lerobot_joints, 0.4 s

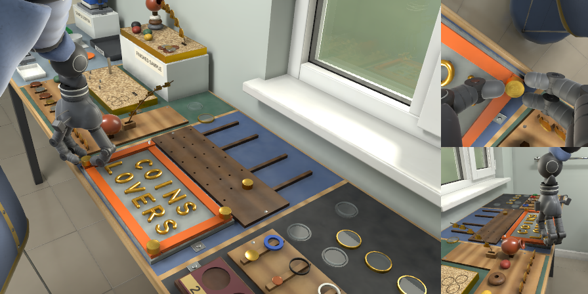R joints 140 1 -94 131 -51 35 74, 332 183 19, -1 0 -100, -91 41 1, 24, tips 0 -24 159, 15 22 160, -15 22 160. Torso joints 339. Base. Camera 596 -680 623, 6 83 -55, 100 -6 2
{"j1.pos": 140.3, "j2.pos": 1.1, "j3.pos": -94.1, "j4.pos": 130.6, "j5.pos": -50.5, "j6.pos": 34.6, "j7.pos": 74.5, "grip.pos": 16, "thumb_x.pos": 0.0, "thumb_y.pos": -24.4, "thumb_z.pos": 158.6, "index_x.pos": 15.2, "index_y.pos": 22.0, "index_z.pos": 160.0, "middle_x.pos": -15.2, "middle_y.pos": 22.0, "middle_z.pos": 159.7, "t1.pos": 338.8, "forward.pos": 0.0, "left.pos": 0.0, "turn_left.pos": 0.0}

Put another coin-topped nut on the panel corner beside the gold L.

{"j1.pos": 142.5, "j2.pos": 0.8, "j3.pos": -96.1, "j4.pos": 130.6, "j5.pos": -47.2, "j6.pos": 34.8, "j7.pos": 30.7, "grip.pos": 16, "thumb_x.pos": 0.0, "thumb_y.pos": -23.9, "thumb_z.pos": 158.4, "index_x.pos": 15.2, "index_y.pos": 22.0, "index_z.pos": 159.6, "middle_x.pos": -15.2, "middle_y.pos": 22.1, "middle_z.pos": 159.6, "t1.pos": 338.8, "forward.pos": 0.1, "left.pos": 0.0, "turn_left.pos": 0.0}
